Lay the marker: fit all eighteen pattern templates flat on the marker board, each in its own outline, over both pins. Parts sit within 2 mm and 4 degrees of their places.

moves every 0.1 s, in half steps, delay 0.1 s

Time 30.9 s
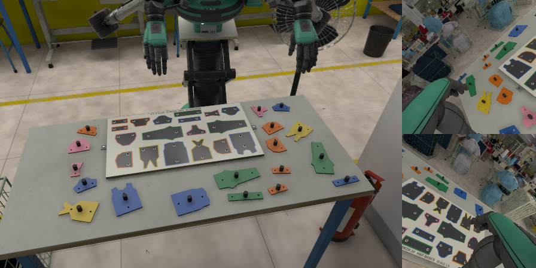C543 R465639494499600500508500400096t515488623i521606624m504606625r487607622l472604602e401631559 L584639498501600500491500600096t515512623i521394624m504394625r488393622l472396602e622637581

hold
B502499500
B506495502
B512490504
B519485506
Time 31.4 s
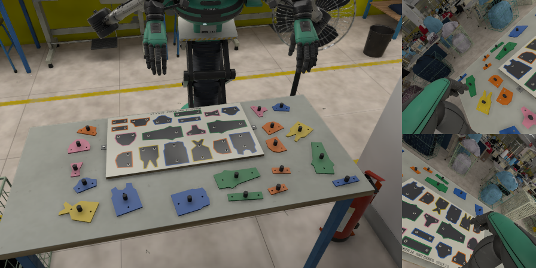C543 R465638492499600500508500400096t515488623i521606624m504606625r487607622l472604602e399631556 L583639497500600499490501600096t515512623i521394624m504394625r488393622l472396602e621637579

B525481506
B530477508
B534474509
B537471511
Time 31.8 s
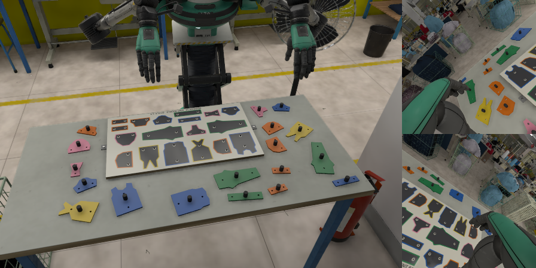C543 R458638476499600500511500401096t515488623i521606624m504606625r487607622l472604602e393631541 L577639484501600500488500599096t515512623i521394624m504394625r488393622l472396602e614637569

B540469511
B541468512
B542468512
B541469512
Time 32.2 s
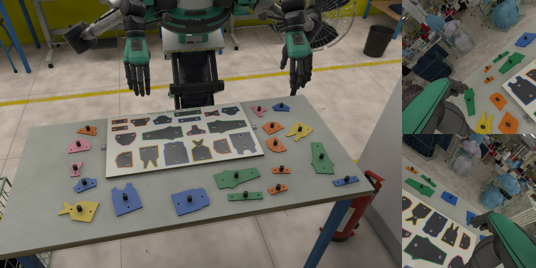C543 R453639459500600500514500401096t515488623i521606624m504606625r487607622l472604602e385631520 L571639470501600500485500599096t515512623i521394624m504394625r488393622l472396602e605637555

B540470511
B537472510
B533475509
B528478508
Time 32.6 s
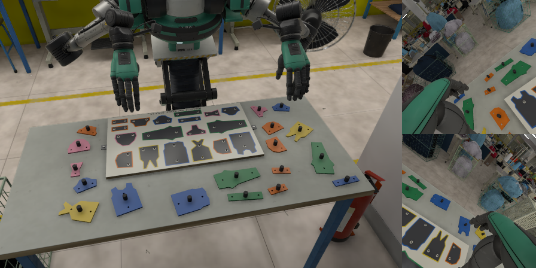C543 R447639439500600500517500401096t515488623i521606624m504606625r487607622l472604602e378631500 L565639454501600500481500598096t515512623i521394624m504394625r488393622l472396602e597637541

B523482507
L502498504 B517486505
B511492503
hold
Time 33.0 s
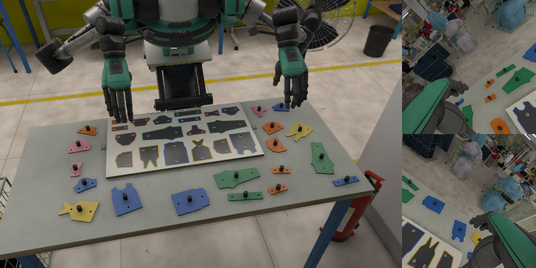C543 R445639431500600500518500402096t515488623i521606624m504606625r487607622l472604602e374631490 L562639448501600500480500598096t515512623i521394624m504394625r488393622l472396602e592637534

hold
hold
hold
hold
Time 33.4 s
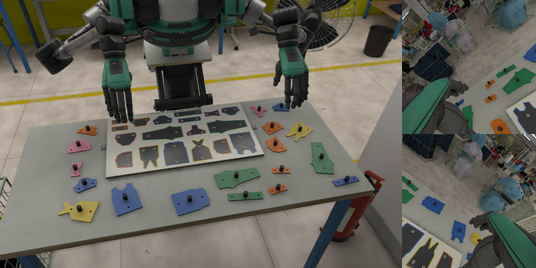C543 R445639432499600500518500402096t515488623i521606624m504606625r487607622l472604602e374631490 L563639449501600500480500598096t515512623i521394624m504394625r488393622l472396602e593637534

hold
hold
hold
hold
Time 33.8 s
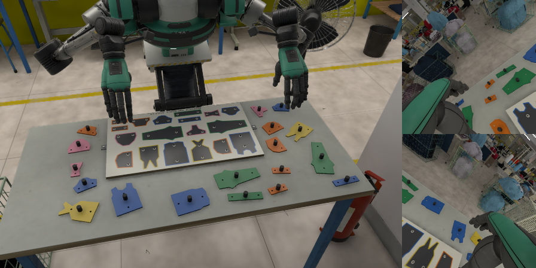C543 R445639432500600500518500402096t515488623i521606624m504606625r487607622l472604602e374631489 L563639448501600500480500598096t515512623i521394624m504394625r488393622l472396602e593637534

Ri499500500m500493500r500499500
Ri497500500m500467494r500480501l501492504
Ri495500500m501444473r501448487l503463506
Ri495500500m502449457r502437457l507439486
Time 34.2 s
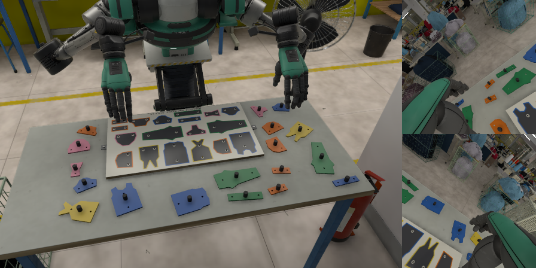C543 R445639432500600500518500402079t515488623i517605624m505560610r488568617l474580609e374631489 L563639448501600500480500598096t515512623i521394624m504394625r488393622l472396602e593637534

Rm501472460r502458447l506446460
Rm501492478r502486460l505473455
Rm501498493r501499487l501496473
Rm500499495r500500498l500500491
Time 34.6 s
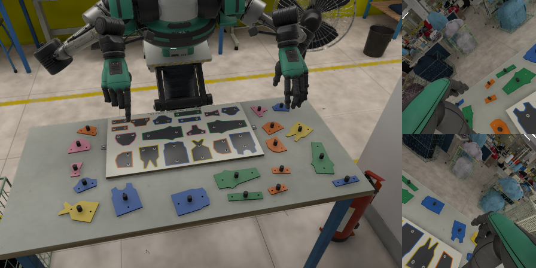C543 R445639432500600500518500402072t515488623i515605624m506544579r490540569l479539565e374631489 L563639448501600500480500598096t515512623i521394624m504394625r488393622l472396602e593637534

Rr500500498
Rl500500498
Rm500500499
Rr500500498l500500498
Rr500500499l500500498
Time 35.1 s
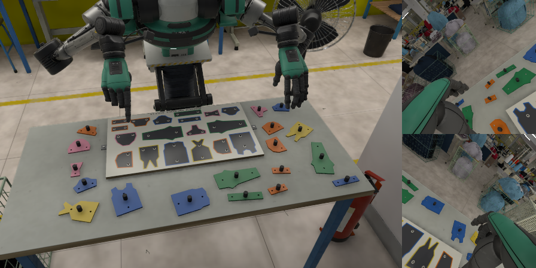C543 R445639432500600500518500402071t515488623i515605624m506543575r490540566l478539560e374631489 L563639448501600500480500598096t515512623i521394624m504394625r488393622l472396602e593637534

hold
Ri500498501
R492508497500504500500t500506502i500488502 L509500507
R483524490500512500500t500511501i500483501 L524500515500498500500
R463552476500524500500t500511501 L555500532
R440582461500540500500t500511500i500490500 L589500553500496502500
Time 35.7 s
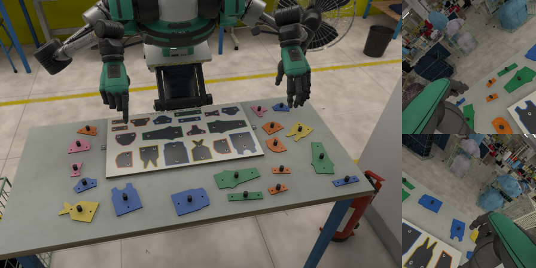C543 R440646428500600500507500400052t515499625i515588625m506543575r490540566l478539560e373632492 L570639453501600500479500598096t515512623i521394624m504394625r488393622l472396602e595636540

R427596455500548500500t500511500i500489500 L607500565500494502500
R425594455500548500500t500512500i500487500 L607500565500492500500
R429586455498548500500t500511500i500488500 L602498562e513478592
R429582454498548502500t500510500i500493500 L598498560502496500500e495520564
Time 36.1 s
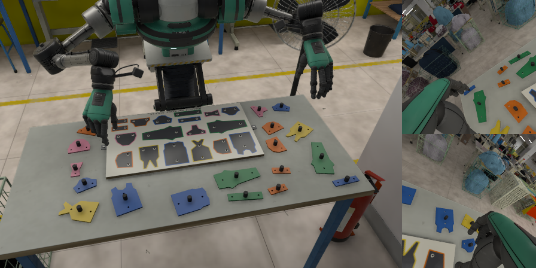C543 R427662420500600500477500403033t515511625i515576625m506543575r490540566l478539560e369636497 L589638464500600499476501597096t515512623i521394624m504394625r488393622l472396602e601629561

R429578454500546502500t500510500i500495500 L596502557502494500500
R427572451500548502500t500509500i500496500 L577504547502494500500
R427568453500550500500t500502499i500495499 L553504532
R442558463498540500500t501514497i502482496m500500497r500500498l501501498 L526502517
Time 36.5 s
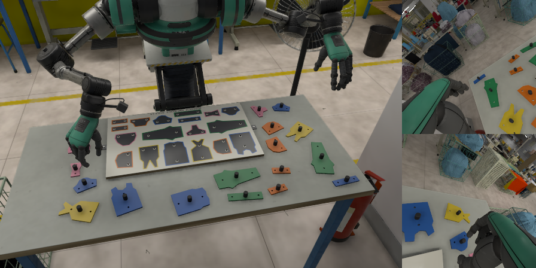C543 R410679410500600501443501418020t515521624i516569625m506543574r490540566l478539560e372641497 L605639474500600500473500596096t515512623i521394624m504394625r488393622l472396602e598637568

R463546476498526502500t500503500i500499500m500501500r499500500l501500500
R483526488t501510499i501493499m500500499r500500499l500500499
Rt499497501i498509502m500500502r500500501l500500501
R500498500500500500500m500500501
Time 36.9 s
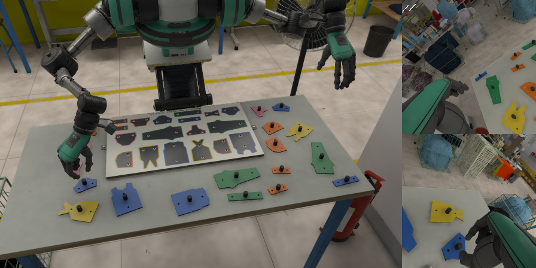C543 R407684407499600500437499423009t516529623i516563624m506543574r490540565l479539559e374643497 L606639474500600500473500596096t515512623i521394624m504394625r488393622l472396602e598637568

hold
hold
R498526498t500503500i500497500
R496550496t500505500i500495500e502508502
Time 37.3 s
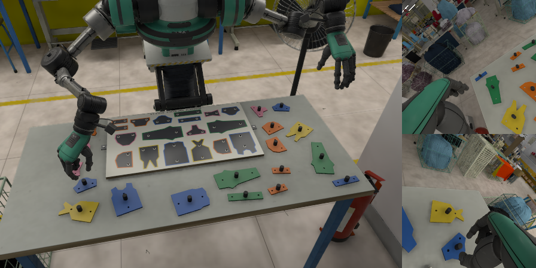C543 R407685407499600500437499423016t515525624i515569625m506544575r490540566l479539560e374643497 L606639474500600500473500596096t515512623i521394624m504394625r488393622l472396602e598637568

R496548496i500495500
R498524498t500504500i500495500
R500508500t500503500i501495500
Rt500503500i501494500
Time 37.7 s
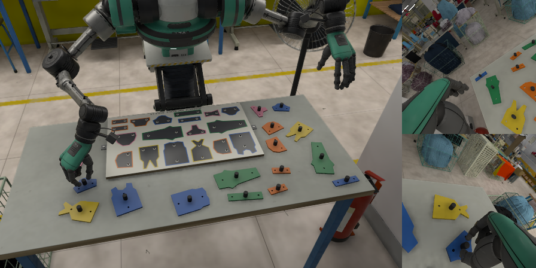C543 R406692406499600500437500423006t515531624i516562626m506544575r490540566l479539560e375644497 L606639474500600500473500596096t515512623i521394624m504394625r488393622l472396602e598637568

Rt500503500i501494500
Rt500503500i500494500
Rt500499500i500497500
Rt500504499i500495498m500500499r500500499l500500499
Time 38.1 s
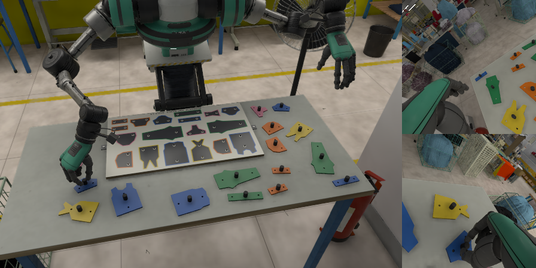C543 R406692406499600500437499423004t515532624i516558626m506544575r490540566l479539560e375644497 L606639474500600500473500596096t515512623i521394624m504394625r488393622l472396602e598637568

Rt501509497i502492496m500500497r500500497l500500497
Rt501511497i502491497l501500497
R500496500t501511497m500500497r500500497
R500474500i501491497m500500497r500500497l501501498
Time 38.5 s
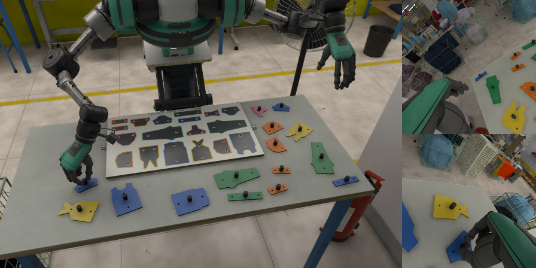C543 R406692406499600500437500423002t515533624i517557626m506544572r490540563l479539557e375644497 L606639474500600500473500596096t515512623i521394624m504394625r488393622l472396602e598637568

R502450502m500500497l501500498
R513438510500492500500m500500497r500500497l500500498
R529442524500480500500m500500497r500500497l500500498
R559464545500460500500
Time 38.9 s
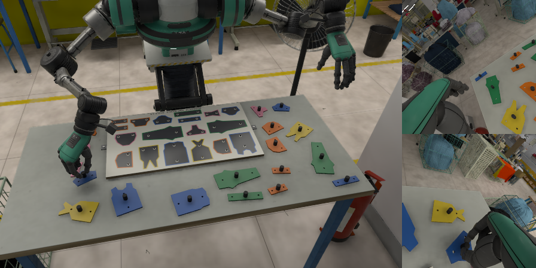C543 R411680410499600499444499417002t515533624i516557625m506544567r490540559l479540554e373641497 L606639474500600500473500596096t515512623i521394624m504394625r488393622l472396602e598637568

R585484564500442500500m500500497r500501497l500501498
R600498576500434498500
R604498578500432498500m500500497l500501498e477488522
R604500578500430498500e484488514
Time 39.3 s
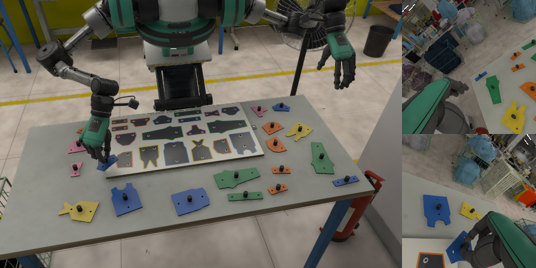C543 R431680425499600499487499401002t515533624i516557625m506544564r490541557l478541552e368640502 L606639474500600500473500596096t515512623i521394624m504394625r488393622l472396602e598637568

R604500578500430498500m500501498r499501499l500501499
R604500578502432498500
R604498576502432500500
R604498576500430500500r500502499
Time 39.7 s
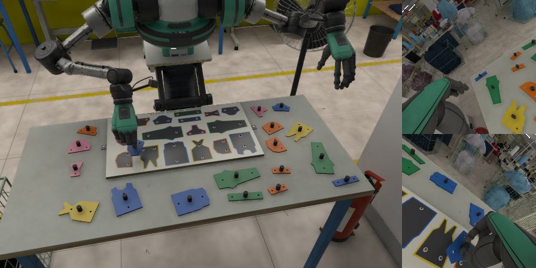C543 R452680440499600500535500406003t515533624i516557625m506545563r490542556l478542551e368640502 L606639474500600500473500596096t515512623i521394624m504394625r488393622l472396602e598637568

R604500578500430498500
R604500578500432498500
R604498576500432498500
R604498576500432498500
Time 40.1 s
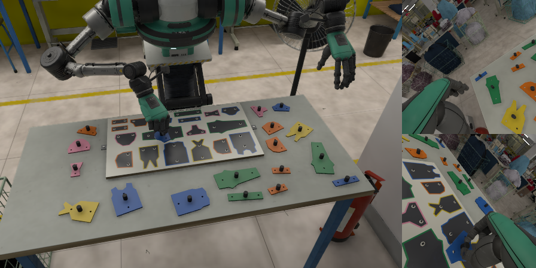C543 R470680454499600499570500429003t515533624i516557625m506545563r490543556l478542551e374645498 L606639474500600500473500596096t515512623i521394624m504394625r488393622l472396602e598637568

R602498576500432500500e557522460
R602498576500432500500e567520457
R604498576500432500500e577520457
R604498578502432498500
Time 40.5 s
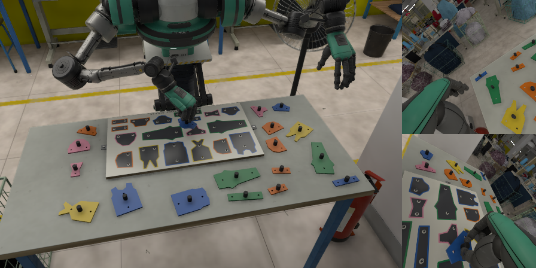C543 R491680469499600499595501470003t515533624i516557625m506545563r490543556l478542551e388650490 L606639474500600500473500596096t515512623i521394624m504394625r488393622l472396602e598637568

R602498578502432500500
R602500578500432500500
R604500576500432500500
R604498578500432498500
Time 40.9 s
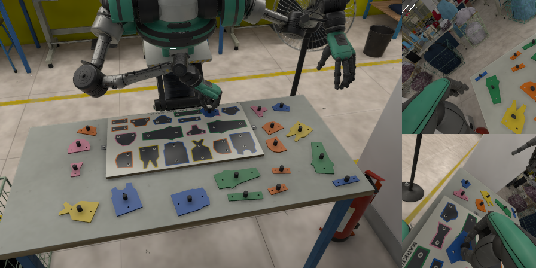C543 R515680487499600500597501524003t515533624i516557625m506545563r490543556l478542551e409652482 L606639474500600500473500596096t515512623i521394624m504394625r488393622l472396602e598637568

R598500574500434498500
R574512557500450498500
R546522536500468500500
R520530516500486500500
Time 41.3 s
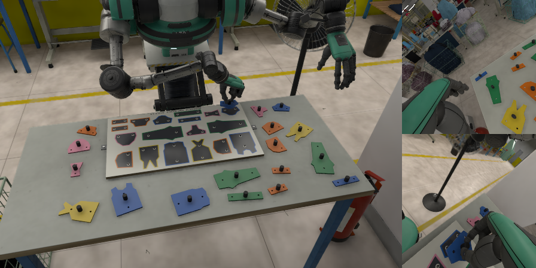C543 R529683497499600500585501553003t515533624i516557625m506545563r490543556l478542551e429652481 L606639474500600500473500596096t515512623i521394624m504394625r488393622l472396602e598637568

R505530507
R500522500500500498500
hold
hold
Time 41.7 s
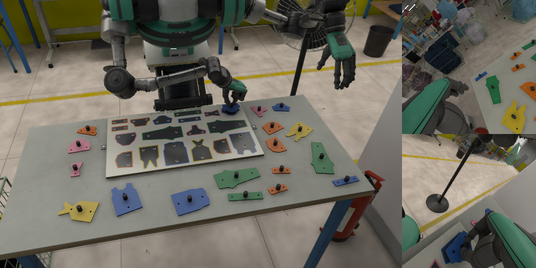C543 R529687498500600500584501554003t515533624i516557625m506545563r490543556l478542551e429653482 L606639474500600500473500596096t515512623i521394624m504394625r488393622l472396602e598637568

hold
R498498502500504500500
R496498502500510500500t502510497
R496502504500512500500
R498506502
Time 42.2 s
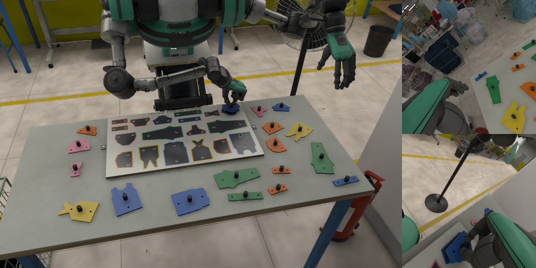C543 R529687498500600500587500549002t515533624i516557625m506545563r490543556l478542551e428654483 L606639474500600500473500596096t515512623i521394624m504394625r488393622l472396602e598637568

R500510502
R500512500
R500512500
R500512500
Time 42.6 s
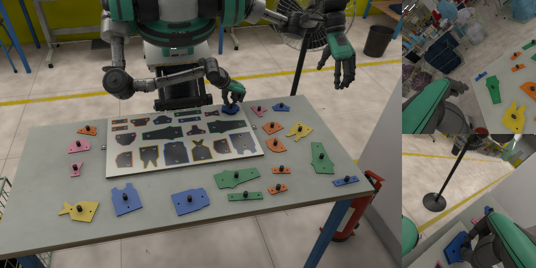C543 R529689498499600500587501549002t515533624i516557625m506545563r490543556l478542551e428655483 L606639474500600500473500596096t515512623i521394624m504394625r488393622l472396602e598637568

R500510500
hold
hold
Rt502509497i501491497
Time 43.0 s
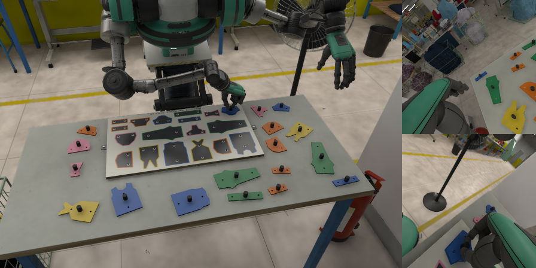C543 R529690498500600500587500549002t515533624i516557625m506545563r490543556l478542551e428655484 L606639474500600500473500596096t515512623i521394624m504394625r488393622l472396602e598637568

R498500500t501504499i501496499
R498502500t499500500i501500500
R500502500t500499500i500501500
Rt500498500i499502500
